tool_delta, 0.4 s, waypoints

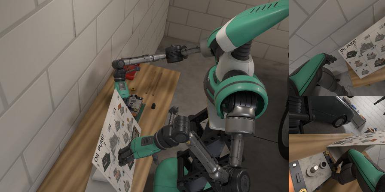R 1 1044 1076, 0 100 0, 30 0 -95, 8, tips 15 30 124, 15 64 125, 7 43 73, -10 40 66, -22 40 59. L 68 790 554, 0 100 0, 100 0 -9, 96, tips 15 12 123, 21 -106 124, 4 -106 125, -13 -107 122, -28 -104 102. Base. Camera 1132, 7 67 74, 99 -11 0

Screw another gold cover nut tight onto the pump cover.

R500500499500500453494t500504500i500494500m500501501r500500500l501499501 L500500500 B500500500
